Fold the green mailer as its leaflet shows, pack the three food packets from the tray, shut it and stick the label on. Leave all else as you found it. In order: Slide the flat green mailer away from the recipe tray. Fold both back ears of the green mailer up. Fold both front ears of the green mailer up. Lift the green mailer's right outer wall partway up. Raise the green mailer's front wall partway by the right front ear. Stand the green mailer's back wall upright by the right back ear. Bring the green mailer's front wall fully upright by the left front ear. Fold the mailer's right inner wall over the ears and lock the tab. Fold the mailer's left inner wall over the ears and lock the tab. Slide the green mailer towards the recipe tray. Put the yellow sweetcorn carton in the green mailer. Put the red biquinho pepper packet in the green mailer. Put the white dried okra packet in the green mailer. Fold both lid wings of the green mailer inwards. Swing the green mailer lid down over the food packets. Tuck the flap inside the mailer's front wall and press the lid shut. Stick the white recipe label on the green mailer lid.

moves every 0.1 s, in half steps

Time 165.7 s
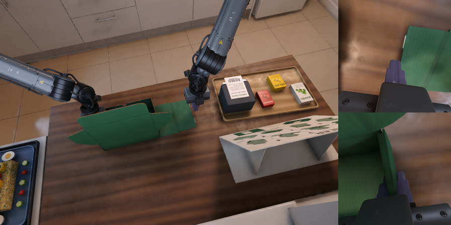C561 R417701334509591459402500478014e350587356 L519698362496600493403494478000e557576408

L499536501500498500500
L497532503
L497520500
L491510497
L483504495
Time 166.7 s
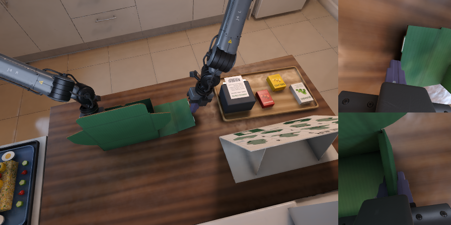C561 R417701334509590458402500478014e349587356 L516699362469594488408467480000e558577414

L479460494493502531500e519478518
L469458493491502533500
L461462491493502534500
L456474492494502533500
L456490492494502530500
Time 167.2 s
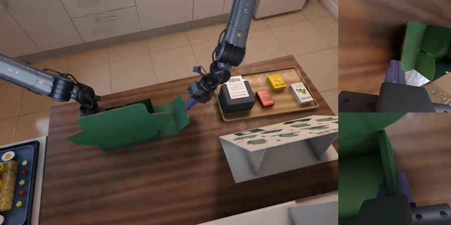C561 R417701334509590458402500478014e349587356 L509690360443580483421441485000e562574418

L460514493495500523500
L464540494495500514500
L472548495
L486536498
L490504496
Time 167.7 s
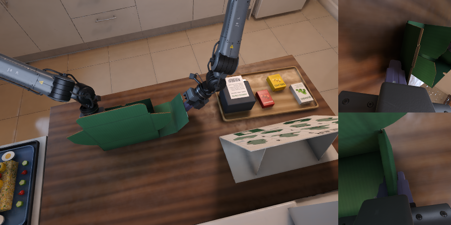C561 R417701334509590458402500478014e350587356 L501698358436574481427433487000e556582415

L490472499
L490452499501500496500
L484446496503500491520e524462503
L481448494502500489500
L479454494502500489540
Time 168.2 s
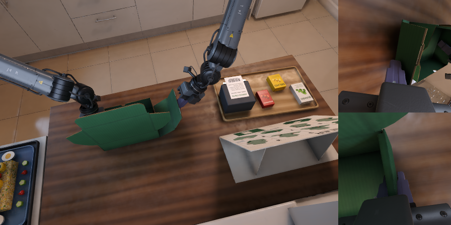C561 R417701334510590458402500478014e349587356 L497685357441579482422439486000e561575417

L473464494504500490540
L464472491503500491540
L453484489501500496540
L441494487500500500532
L432504486
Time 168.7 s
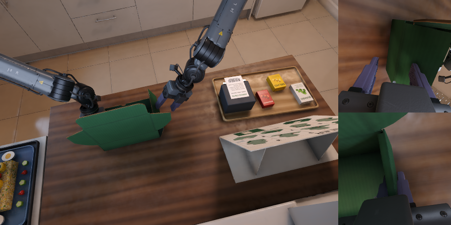C561 R417701334509590458402500478014e350587356 L484680354445582483420443485065e559575413

L426512486e469526466
L429522488496500499500
L442530492494500495500
L462528497499498483500
L483522498505496472500
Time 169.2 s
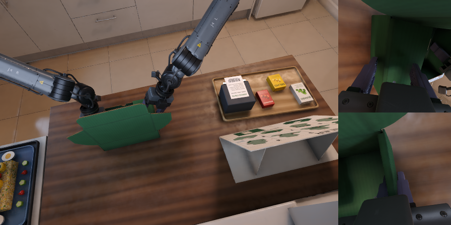C561 R417701334509590458402500478014e350587356 L469686351453586481415450485065e551582406

L494516500507498466500
L499516501509498464500
L500518500509496464500
L503520500509496461500e447508448
L506520500509496461500e439510446
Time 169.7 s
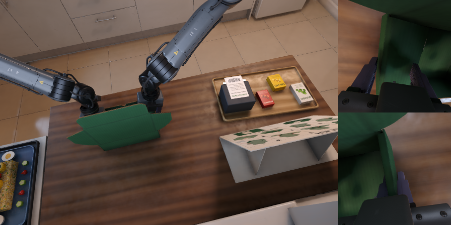C561 R417701334509590458402500478014e350587356 L469690351484598487404481479065e540585394

L506520500507496463490e432514453
L511530502507498463500
L519540504509498464483
L524542506509496464500
L526536508507496469461
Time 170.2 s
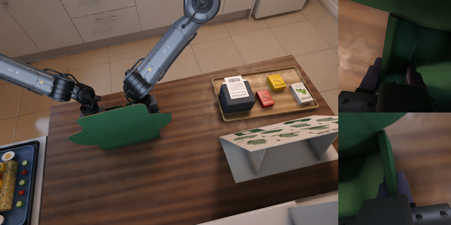C561 R417701334509590458402500478014e350587356 L473699352517598495404516476044e520590384

L520522508505498480500
L513516507501500493490
L512518505494500495490
L507518504486500495490
L507514498477502498490
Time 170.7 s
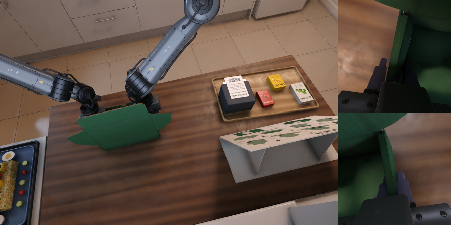C561 R417701334509590458402500478014e350587356 L475701352518598488404515476032e521591385

L507500490473504502481e533490509
L507496484472504504500e536484506
L506494481472504507500e534482507
L504494481470504505500e528482505
L502492483472502507500e520482499
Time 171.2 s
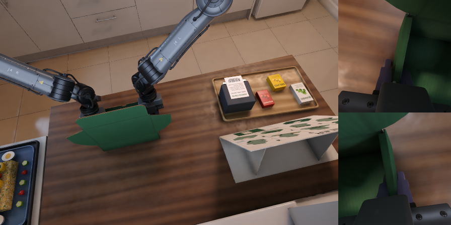C561 R417701334509590458402500479014e350587356 L476699348511592462403502478015e530587387

L502494489482500505500
hold
L503500500
L501500501499500499493
L501500501500500500493
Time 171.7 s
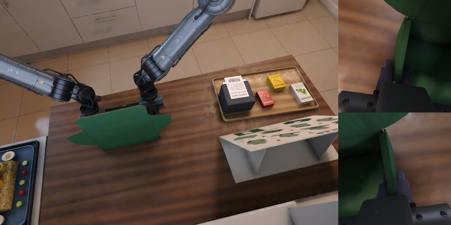C561 R417701334509590458402500479014e350587356 L476699347510590457402500478014e531586387

L501500501500498500493
hold
hold
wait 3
L501506501501498499504
L501512501
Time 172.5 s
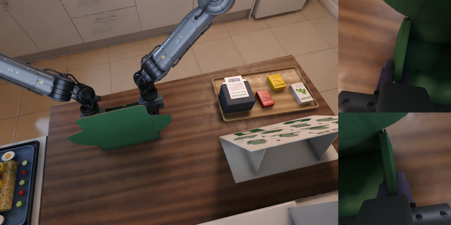C561 R417701334509590458402500479014e350587356 L476699347510590457402500478013e531586387

L501516501
L501520501
L501526501
L501528501
L501530501500498500504
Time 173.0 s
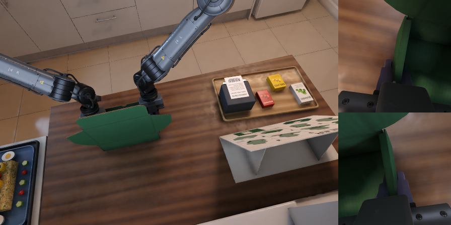C561 R417701334509590458402499479014e350587356 L476700347510590457402500478014e531586387

L501532501
L501532501500498500500
L501532501500498500509
L501534501
L503534500
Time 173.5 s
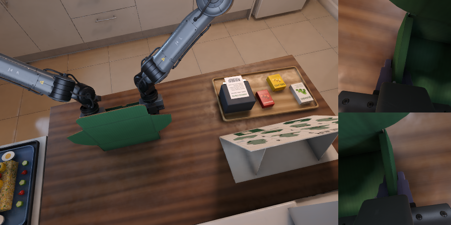C561 R417701334509590458402499479014e350587356 L476701347509591460402500478015e530587388

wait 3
L503528497
L503524497
L503520497
L503516497
L503512497
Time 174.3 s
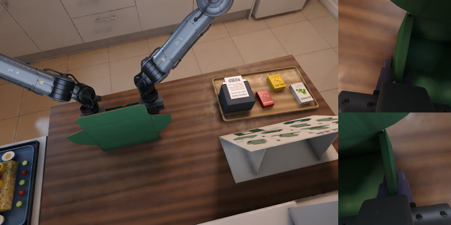C561 R417701334509590458402500479014e350587356 L476701347509591460402500478014e531587388

L503508497
R501502501 L503504497
R503500500 L501502499e496496493
R503500500497496500500 L501498499
L501496499
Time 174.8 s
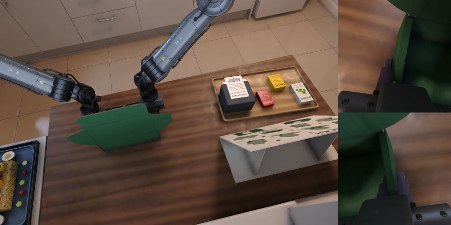C561 R418700333509590457403499478014e350587356 L476701347510590458403500477014e531587387

R500502503500498500500
hold
R501502501
L500500500
hold
B500507500
B499520499
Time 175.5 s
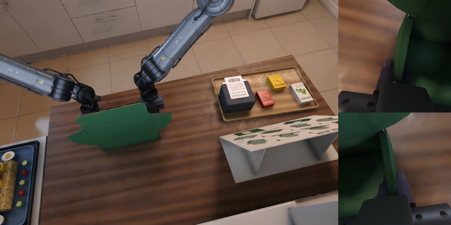C561 R418700333509590458403499477014e351587356 L476700347510590458403500477014e532586387

B498535498
B498547498
B497555498
R503502500 B497558497
B497558496
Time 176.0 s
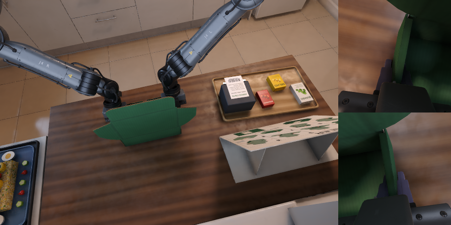C561 R443700339509590458402500478014e375587362 L502700352510590458402500478014e557586392

B498554497
B498546498
B498534498
B499521498
hold
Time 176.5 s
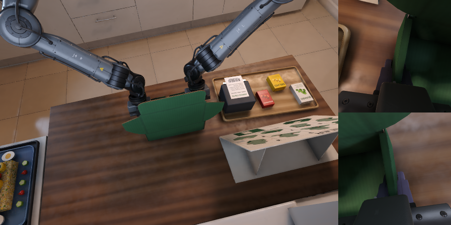C561 R465700344509590458402500479014e397587367 L524700356509590458402500479014e579586395

hold
hold
hold
hold
hold
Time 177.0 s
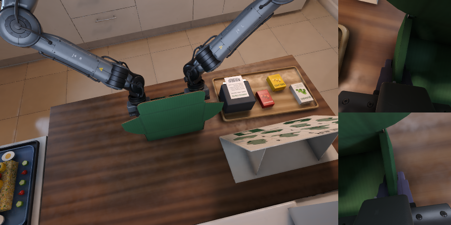C561 R464700343508590458402499479014e397587367 L523700356509590457402500479014e578586395

R500500500500500500522 L500500500500500500522
hold
hold
hold
hold
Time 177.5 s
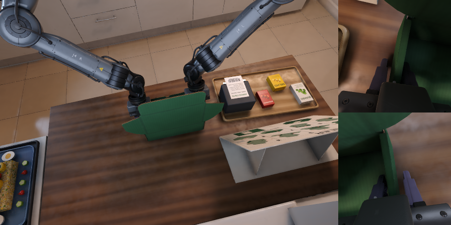C561 R464700344509590458402500479036e397587367 L523700356509590457402500479035e578586395

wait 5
R501500499
R501498499
hold
hold
R499494499500496500500 L500492500
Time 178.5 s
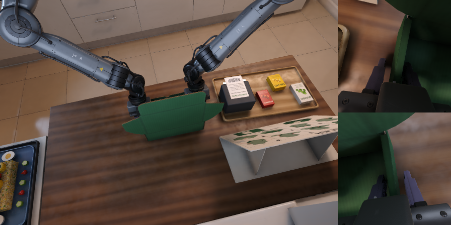C561 R464700343508590458402499479036e397587367 L523700356509590457402500479036e578587395

R499456499499482499500 L500450500
R499414499497464497500e451432471 L503406500503502500533e547464505
R497396497497456497500e444414469 L516392509504502501500e557456512
R489398498499454499540e438412478 L535400521504502501500e562456522
R469410501499452499540e423416497 L562432544506502500500e571456538
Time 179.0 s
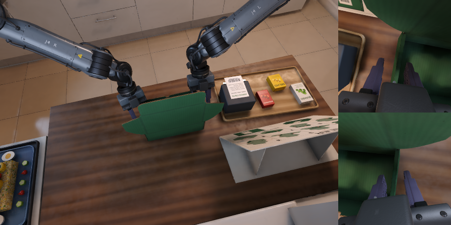C561 R463679343523589461414500450036e384569361 L526678358508591459402499480049e591577398

R446420499497452497540e399430526 L583466558e578452557
R428434496498454496540e393440548 L597486560504502501500e579448571
R416446493498456496540e395450563 L604496556504502501500e575446578
R413450490497456497536e406454568 L609500544503502500500e564448581
R411452491497456497500e423450565 L610502540504502501500e555448584
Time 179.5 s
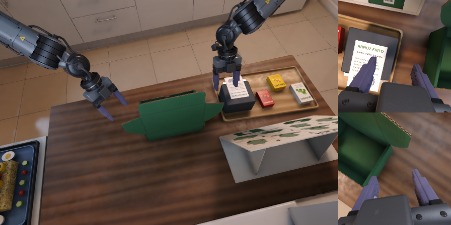C561 R443660341540588473443501418073e356553374 L553673373507593463402500482069e611563418

R412452492497456497500e437452562 L612504536504500501500
R418454492499460499500e448470561 L612504536503500500500
R449472496500476500500 L610504537503502500500
R483492501 L613504537503502500500
L614504535503502500500
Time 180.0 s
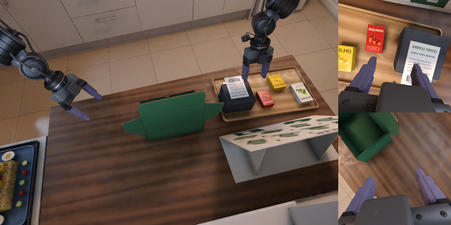C561 R426651340547587484468500405080e345545386 L584674384506594466401500483069e621551440

R501502499 L612504536504502501500
R499502499500500500500 L609504536
L606510536504500498500
L580542528504500498500
L549568515
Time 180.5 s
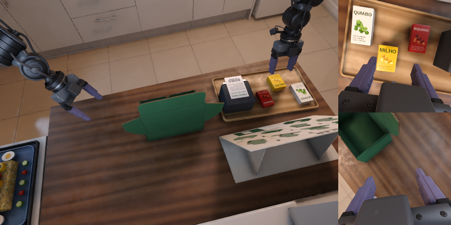C561 R427651340548587484468500405080e345545386 L612679393505595469401500484069e622547451

L520550505
R500500500 L506518503500500500500
hold
hold
hold
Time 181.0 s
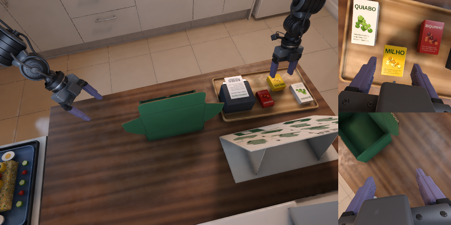C561 R427651340547587484468500405080e345545386 L615685394505595469401500485069e621551447

hold
L499498499
hold
hold
hold
L500526500500496500500
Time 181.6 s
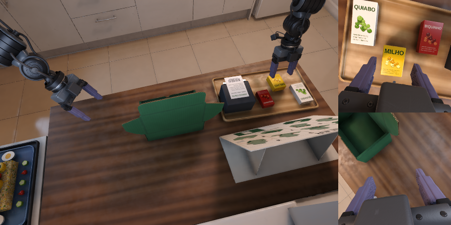C561 R427651340547587484468500405080e345545386 L615685394505595469401500485069e621550447

L501550499500492500500
L499560499
L500554500500498500497
L501540501500500500496
L500524500
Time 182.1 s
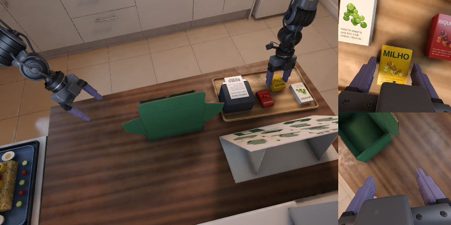C561 R426651340547587484468500405080e345545386 L615699394506595469402500481069e618561439

L500510500
L500502500500500500497
hold
L500500500500500500497
hold
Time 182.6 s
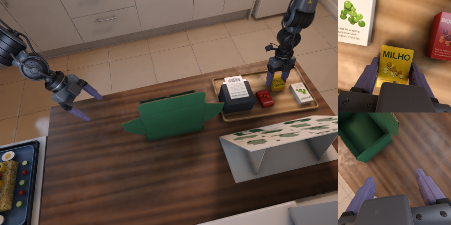C561 R427651340547587484468500405080e345545386 L615700394506595469402500481059e618562438

L500500500500500500497
hold
L500500500500500500497
hold
hold
L501450499
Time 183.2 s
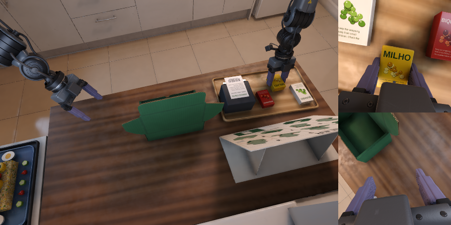C561 R426651340547587484468500405080e345545386 L615699394506595470402500481055e618562438

L499402499
L493388496
L473398491
L438430481
L410462471
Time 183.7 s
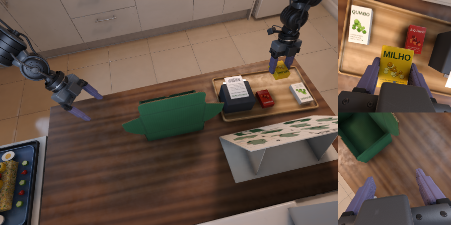C561 R427651340548587484468500405080e345545386 L606674391506595470402500481055e622546452

L395486466
L391496464500498500500e494526439
L391500467
L394498464
L393500469
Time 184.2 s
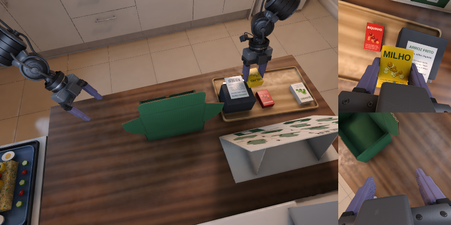C561 R427651340547587484468500405080e345545386 L576673381506595470402500480055e620553437

L393498469
L393498466e463540414
L393498466e453542410
L393498466e443544411
L393500469e435546415
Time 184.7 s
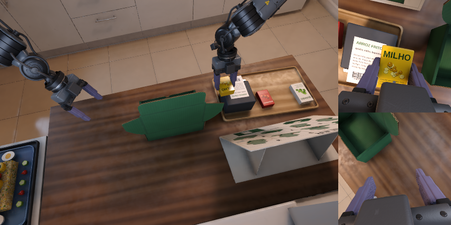C561 R427651340547587484468500405080e345545386 L546673372506595470402500480055e608565413

L393502471e425548419
L393506474e417550428
L390508477e410548435
L390508477e405550447
L389508479e406568475
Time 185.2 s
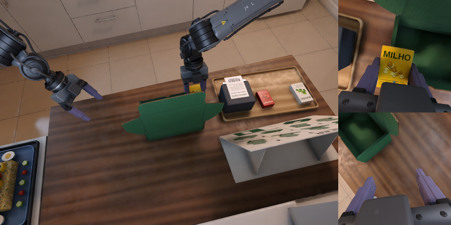C561 R427651340547587484468500405080e345545386 L515675364506595470402500480055e585579394

L389510479e407586506
L390510480e404580515
L400508481e409566516
L439504487e444540513
hold
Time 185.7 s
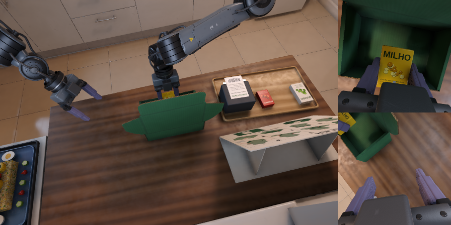C561 R426651340547587484468500405080e345545386 L492677360506595470402500480055e561598396

L503500500
hold
L499504501
L500526500
L503550500
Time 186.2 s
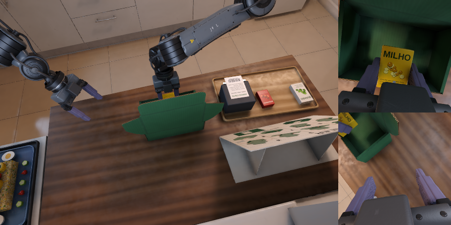C561 R427651340547587484468500405080e345545386 L492681360506595470402500480055e561598397

L503560500
L500560500e493498496
L499560499e487498493
L500558500e484502496
L501542501
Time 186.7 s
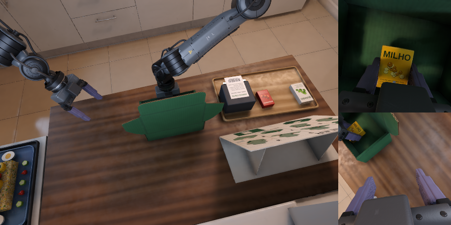C561 R427651340547587484468500405080e345545386 L492698360507595470402500480055e558598396

L500524500
L499512499
L500508500500500500508
hold
hold
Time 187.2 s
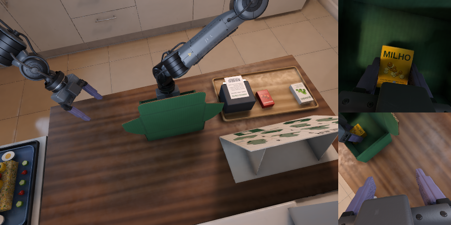C561 R427651340547587484468500405080e345545386 L492701360506595470402500480055e557599396

hold
hold
hold
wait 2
L500452500
L501406501e533490500
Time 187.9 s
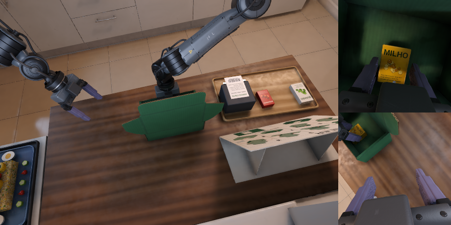C561 R426651340547587484468500405080e345545386 L492693360506595470402500480063e559598397

L517392499e537490504
L534402502e540492510
L567432507e561484516
L595464509500502500500
L611484510
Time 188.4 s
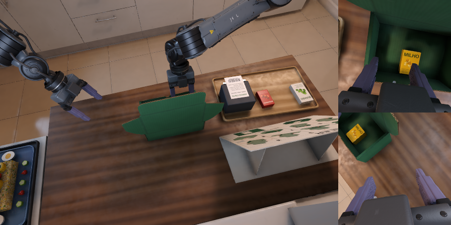C561 R427651340548587484468500405080e345545386 L509675362505595469402499481063e575594400

L612492511
L609494512e594452543
L612494511e587446548
L612496511e580446555
L611498513e570446560
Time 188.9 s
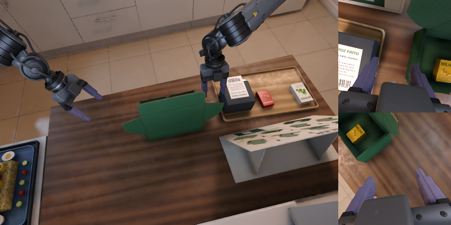C561 R427651340548587484468500405080e345545386 L540673365506595470402500481063e600580414

R500500500 L608500513e563446561
L611504513500502500500e553446560
L611506513
L611504513
L609506514
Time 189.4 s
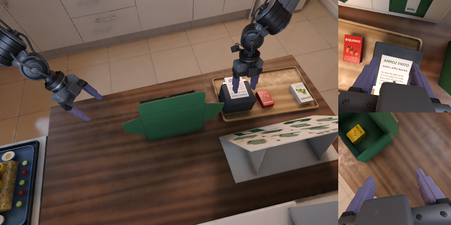C561 R427651340548587484468500405080e345545386 L570674369505595470402500482063e615566431

L608504513
L608504513
L604512512
L580542508
L547568505
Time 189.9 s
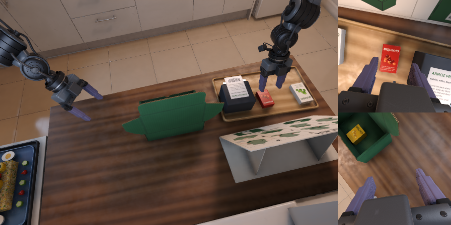C561 R427651340548587484468500405080e345545386 L597681372505595470402500482063e619559441

L517552502e491522483
L504518501
hold
hold
hold
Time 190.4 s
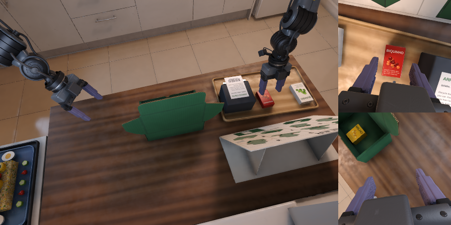C561 R427651340547587484468500405080e345545386 L598685372505595470402500482063e618562439

hold
L499524499
L499550499500498500500
L497560497
L500554500500500500497
